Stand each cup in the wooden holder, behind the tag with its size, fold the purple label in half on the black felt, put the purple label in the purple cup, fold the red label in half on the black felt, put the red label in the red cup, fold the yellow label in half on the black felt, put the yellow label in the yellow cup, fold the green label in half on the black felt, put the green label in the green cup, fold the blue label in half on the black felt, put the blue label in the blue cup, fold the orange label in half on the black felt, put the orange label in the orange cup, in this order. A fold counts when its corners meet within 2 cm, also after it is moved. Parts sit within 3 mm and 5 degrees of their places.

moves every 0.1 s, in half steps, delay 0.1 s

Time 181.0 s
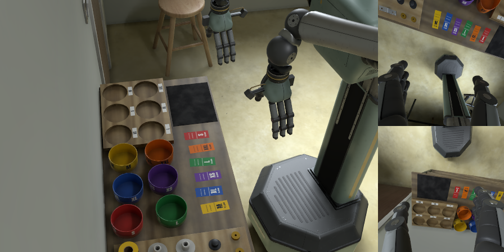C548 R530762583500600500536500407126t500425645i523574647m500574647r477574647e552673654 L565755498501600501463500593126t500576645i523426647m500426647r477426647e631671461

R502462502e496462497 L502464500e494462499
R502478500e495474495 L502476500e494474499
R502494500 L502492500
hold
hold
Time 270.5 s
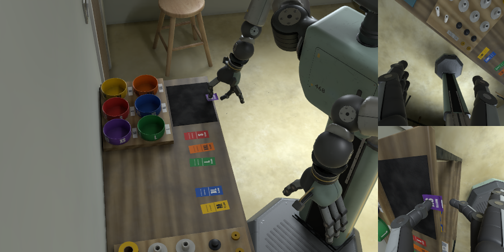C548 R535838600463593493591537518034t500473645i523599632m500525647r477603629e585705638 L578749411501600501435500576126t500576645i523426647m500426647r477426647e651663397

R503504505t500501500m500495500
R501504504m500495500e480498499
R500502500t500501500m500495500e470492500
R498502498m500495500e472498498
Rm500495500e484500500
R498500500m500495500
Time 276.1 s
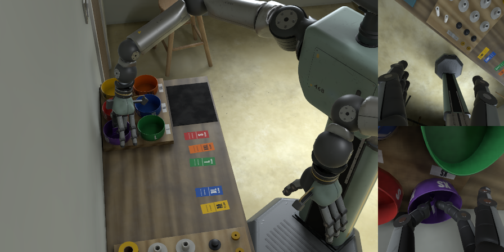C548 R444828545484594470553482417000t500479644i523583644m500496644r477578645e514731604 L578748411501600501435500576126t500576645i523426647m500426647r477426647e652663397

hold
R504494501
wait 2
R502498498
hold
Ri500505497
R502494500t500505499i500511493m500500499r500506497
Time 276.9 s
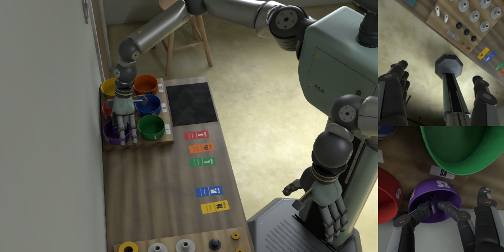C548 R444828544484594470553482417000t500479644i523583644m500496644r477578645e514731604 L578748411501600501435500576126t500576645i523426647m500426647r477426647e652663397

R504490501498498500500t500502500i500516488m500513502r500514492
R504484499t500500501i500512491m500522503r500517490
R504478499m500521503r500519487
R504474499
R505470497t500499500i500505496
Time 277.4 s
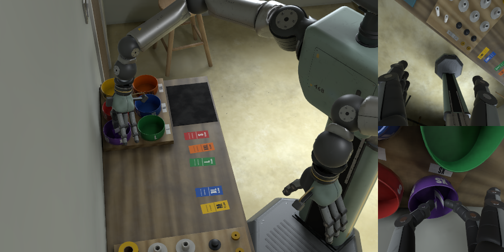C548 R444824544484594469553481417018t500479645i523594636m500516647r477598633e514730605 L578748411501600501435500576126t500576645i523426647m500426647r477426647e652663397

R507466495m500502500
R507464495
R505468497i500504497
R504476499i500504497
R502486500i500504496
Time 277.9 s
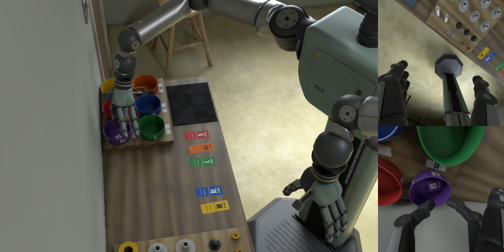C548 R445817543484594469553482417022t500479645i523598633m500519647r477602630e515728606 L578748411500600501435500576126t500576645i523426647m500426647r477426647e652663397

Ri500504497
Ri500504496
hold
R508496499t500499500i500502498m500502500
R526496502502496500500t500495500m500505500
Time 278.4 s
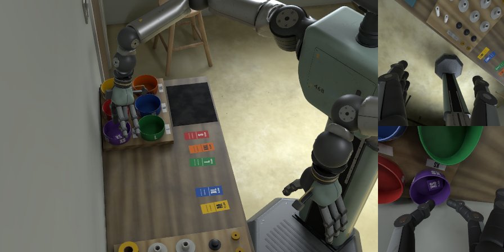C548 R445816543484594469553481417022t500479645i523602629m500519647r477602630e515728606 L578748411501600501435500576126t500576645i523426647m500426647r477426647e652663397

R544498504504492501500t500492500m500508500
R558498506506482501500t500489500m500510500
R566498505510470501500t500488500m500511500
R568498505512466502500t500489500m500511500
R566498505512466502500t500492500
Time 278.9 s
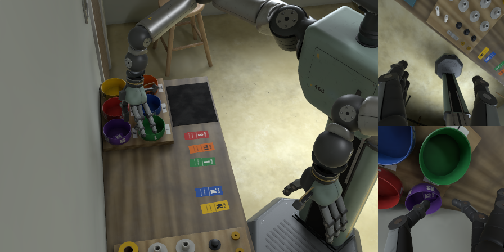C548 R460816545489596473569488428049t500466645i523603629m500533647r477602630e520724612 L578748411500600501435500576126t500576645i523426647m500426647r477426647e652663397

R568498505510466499500
R566498505510466499500
R566498505512466502500
R566498505512466502500
R568498505512466500500
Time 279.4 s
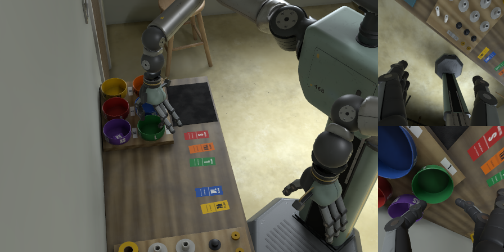C548 R476816546495598480587494450058t500461645i523603629m500537647r477602630e523722615 L578748411501600501435500576126t500576645i523426647m500426647r477426647e652663397

R568498505510466499500
R566498505510466499500
R566500505512466502500
R566508503512466502500
R562516505512466500500
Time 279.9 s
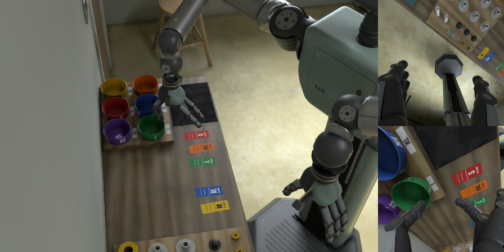C548 R493816548499599489598498480058t500461645i523603629m500537647r477602630e525720617 L578748411501600501435500576126t500576645i523426647m500426647r477426647e652663397

R556528504512466500500
R550540501510468501500
R548548503508470501500
R544548502508476501500
R540542504506486501500
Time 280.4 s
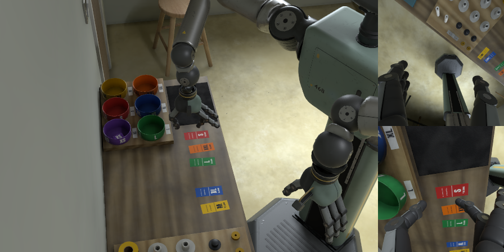C548 R507826549501600499599499510058t500461645i523603629m500537647r477602630e523723615 L578748411501600501435500576126t500576645i523426647m500426647r477426647e652663397

R534532503
R522518501
hold
R502498500
hold
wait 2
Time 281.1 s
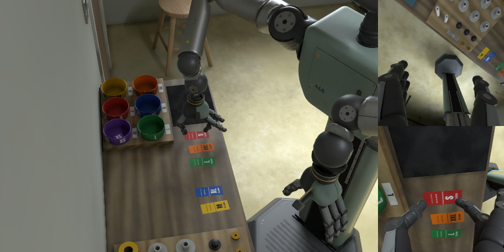C548 R512832550501600501599499514058t500461645i523603629m500537647r477602630e522725613 L578748411500600501435500576126t500576645i523426647m500426647r477426647e652663397

hold
R500500500
hold
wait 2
R506498499
R510502499
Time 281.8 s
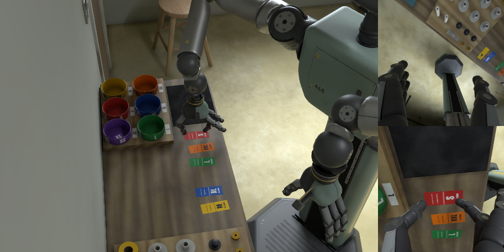C548 R512832550501600501599499514058t500461645i523603629m500537647r477602630e521726613 L578748411501600501435500576126t500576645i523426647m500426647r477426647e652663397

R512504502498500498500
R512504502
R510504501
R508508501500498500500
R504510501
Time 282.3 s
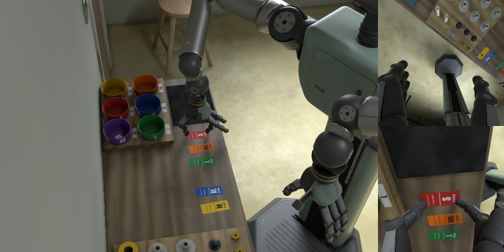C548 R514834550502600500599498514058t500461645i523603629m500537647r477602630e522726614 L578748411500600501435500576126t500576645i523426647m500426647r477426647e652663397

R502510500
R502510498
R502498500
hold
hold
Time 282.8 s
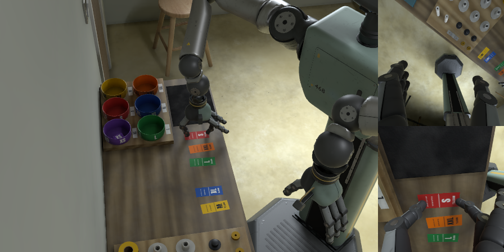C548 R515835550502600500599498515059t500461645i523603629m500538647r477602630e521726613 L578749411500600501435500576126t500576645i523426647m500426647r477426647e652663397

hold
hold
hold
R504502499
R502504498
hold
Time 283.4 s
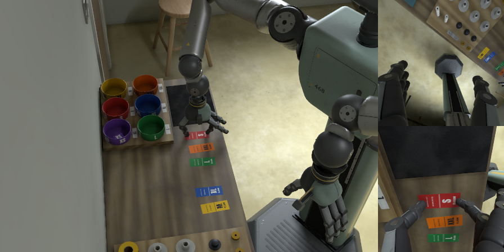C548 R515835550501600500599499515059t500461645i523603629m500537647r477602630e521726613 L578748411500600501435500576126t500576645i523426647m500426647r477426647e652663397

hold
R502504502t500502500m500498500
R501504504t500505500m500495500
hold
Rt500505500m500495500
Rt500505500m500495500
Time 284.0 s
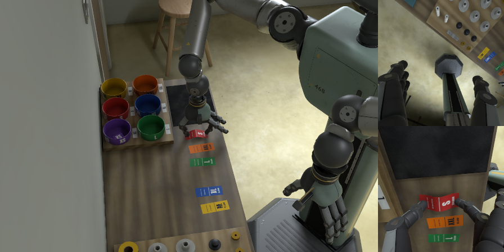C548 R514835550501600500599499515054t500463645i523603629m500535647r477602630e522726613 L578749411500600501435500576126t500576645i523426647m500426647r477426647e652663397

R504504503t500505500m500495500
Rt500505500m500495500
Rt500505500m500495500
Rt500505500m500495500
Rt500505500m500495500
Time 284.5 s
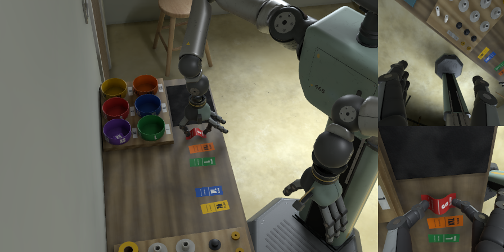C548 R514835550501600500599499515043t500467645i523603629m500528646r477602630e522726614 L578748411500600501435500576126t500576645i523426647m500426647r477426647e652663397

Rt500505500m500495500
Rt500505500m500495500
Rt500505500m500495500
R506502501t500505500m500495500
R506498501t500505500m500496500
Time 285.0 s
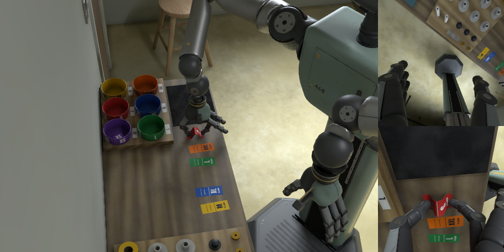C548 R514835550501600500599499515032t500471645i523603629m500521646r477602630e522726614 L578748411500600501435500576126t500576645i523426647m500426647r477426647e652663397

R504492503t500505500m500496500
R502488500t500505500m500496500
R502488500t500505500m500496500
R504492501t500505500m500495500
R504494501t500505500m500495500
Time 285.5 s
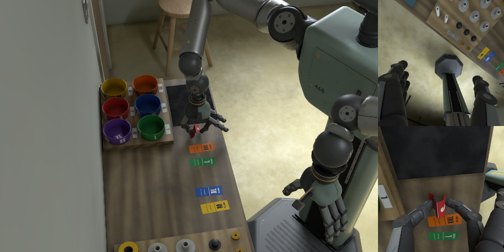C548 R514833551502600500599498515020t500477645i523603629m500515646r477602630e522725614 L578748411501600501435500576126t500576645i523426647m500426647r477426647e652663397

Rt500505500m500495500
R502498498t500505500m500495500
Rt500505500m500495500
Rt500505500m500495500
Rt500505500m500495500
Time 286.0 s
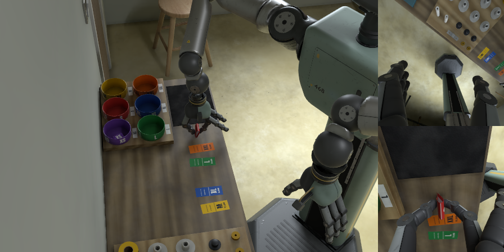C548 R514833550502600500599498515006t500484645i523603629m500508647r477602630e522725614 L578748411500600501435500576126t500576645i523426647m500426647r477426647e652663397

Rt500505500m500495500
Rt500505500m500495500
Rt500505500m500495500
Rt500506499
Rt500505499m500496498
R502494502t500506498i500499501m500490496
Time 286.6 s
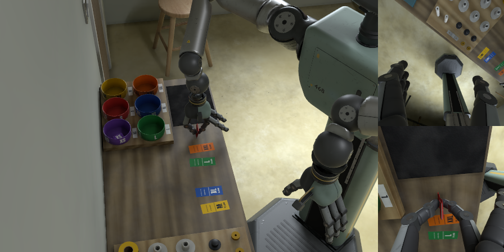C548 R515833550502600500599498515000t500489646i523603629m500506649r477602630e522725614 L578748411501600501435500576126t500576645i523426647m500426647r477426647e652663397

R503478508t500509496i500495505m500485493r500497502
R505462521500500498500t500511495i500494505m500481491r500494505
R511468552502500488500i500494505r500492507
R515484583503500478500i500494505r500494505
R516496601506500475500i500494505r500495503
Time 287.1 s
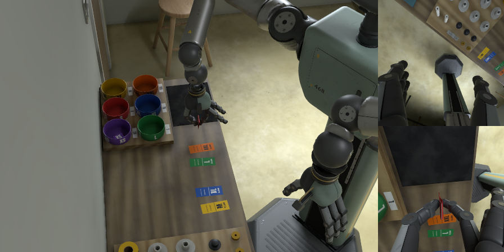C548 R516827558508600501599492515000t500489646i523597634m500506649r477594636e526719618 L578748411500600501435500576126t500576645i523426647m500426647r477426647e652663397

R516500605506498473500i500493505
R516502605504498472500r500498501
R516504603504500472500
R513504595504500474500i500496502r500503498
R509508584505498477500i500496503
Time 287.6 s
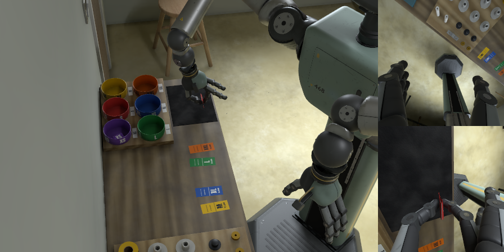C548 R520828587533594505593467514000t500489646i523589640m500506649r477585643e534710623 L578748411500600501435500576126t500576645i523426647m500426647r477426647e652663397

R498518556504498486500i500495503
R489524525i500497502
R487520506i500500499
R490514501500500500500i500500499
R494506499i500499500
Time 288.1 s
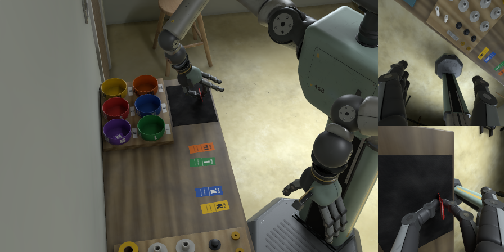C548 R518833597541591506590459514000t500489646i523584642m500506649r477585642e531713621 L578748411501600501435500576126t500576645i523426647m500426647r477426647e652663397

Ri500495502
Ri500494503
hold
Rm500482491r500504497
R504498499t500502498i500505497m500492495
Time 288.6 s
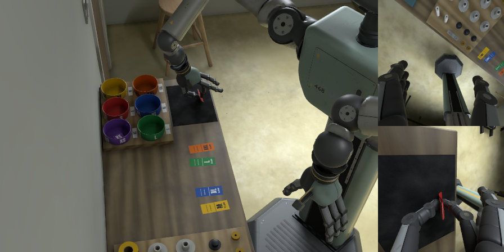C548 R517833597541591506590459514000t500489646i523578645m500506649r477586642e530714621 L578748411500600501435500576126t500576645i523426647m500426647r477426647e652663397

R508498499t500487499i500514492m500513498r500512492
R510498501t500477499i500518489m500526498r500518486
R508496501t500478500m500529500
R506496501t500476500i500511492m500519500r500510492
R504498501t500478500i500508494r500507494
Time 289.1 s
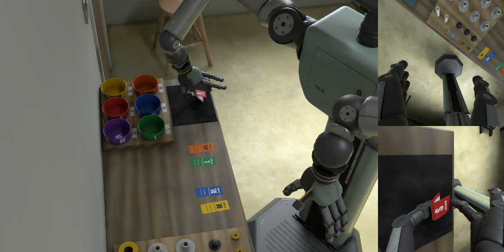C548 R519832597541591506590459514039t500474644i523597633m500531647r477599632e531713621 L579748411500600501435500576126t500576645i523426647m500426647r477426647e652663397

R500500500499500508500t500479500r500504496
R496502497498500516500t500481501r500501499
R490504499497500520500t500483501e522484513
R486504498497500520500t500485502
R480504497497500520500
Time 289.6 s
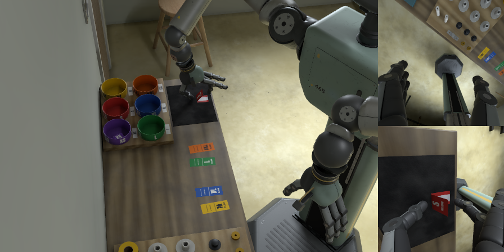C548 R517832597528596505595471515055t500461643i523603629m500534647r477602629e536708624 L579749411500600501435500576126t500576645i523426647m500426647r477426647e652663397

R476502497497500520500
R475502494495500520500t500493501
R477502495495500520500t500497501
R484500498497500520500t500502501
R494498499497500520500t500509501
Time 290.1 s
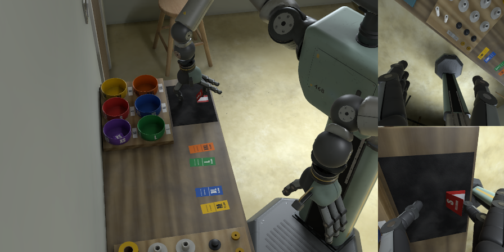C548 R510833596510599502598489516063t500453645i523603629m500534647r477602629e540705626 L578748411501600501435500576126t500576645i523426647m500426647r477426647e652663397

Rt500511500
R502498498
R500498498500500502500
hold
hold
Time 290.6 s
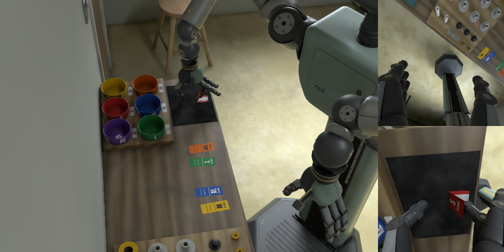C548 R510833595505600501599495516053t500463645i523603629m500534647r477602629e542703626 L578748411501600501435500576126t500576645i523426647m500426647r477426647e652663397

R502498500
R506498501t500502500m500498500
R520492503500502498500t500505500m500495500
R535486507t500505500m500495500
R547482509500502498500t500505500m500495500
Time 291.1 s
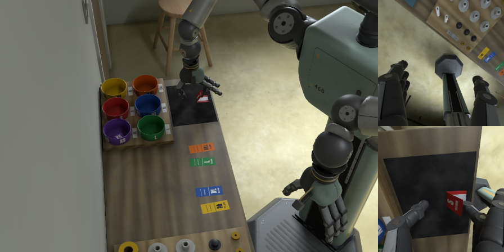C548 R512832596506600501599494515048t500466645i523603629m500531647r477602629e543702627 L578748411501600501435500576126t500576645i523426647m500426647r477426647e652663397

R553486507500502498500t500506500m500495500
R546500506500502498500t500502500m500499500
R532512504500502498500t500505499i500499501m500493499r500498501
R516518502t500502500i500500499m500498500r500500499
R504518499t500503499i500500499m500496499r500501500
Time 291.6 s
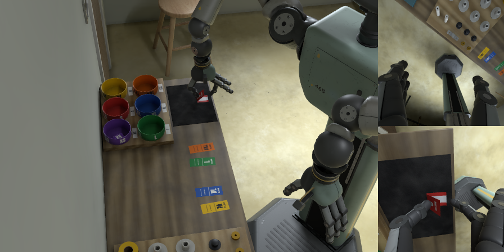C548 R522832598507600501599493513036t500472645i523602630m500525646r477601630e547698628 L578748411500600501435500576126t500576645i523426647m500426647r477426647e652663397

R502512498t500501500m500501500r500502499
R502508498
Ri500502498
R504504501
R504498501i500502498e505506505
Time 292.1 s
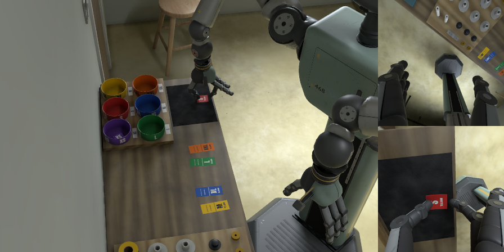C548 R522834598507600501599493513033t500474644i523598633m500525646r477603629e545699627 L579748411500600501435500576126t500576645i523426647m500426647r477426647e652663397

R502490500i500505496
R500484500
R502484500i500506494
R502490498i500503497
Ri500503497
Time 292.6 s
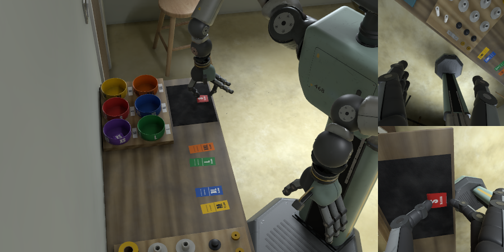C548 R522832598507600501599492513034t500473645i523600631m500525646r477603629e547699628 L578748411500600501435500576126t500576645i523426647m500426647r477426647e652663397

hold
R502498500
R504498501
R510504499
R514510500500498498500
R510508499
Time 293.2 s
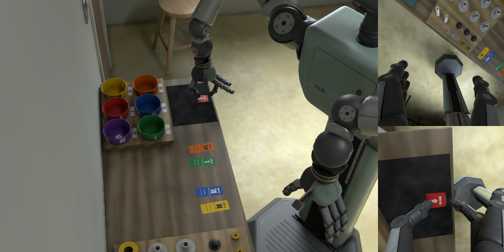C548 R523833598508600501599492513034t500473645i523601631m500525646r477603629e547699628 L578748411500600501435500576126t500576645i523426647m500426647r477426647e652663397

R504504499
R504504499
R506504501500500502500
R514504502499500504500
R524504503499500506500
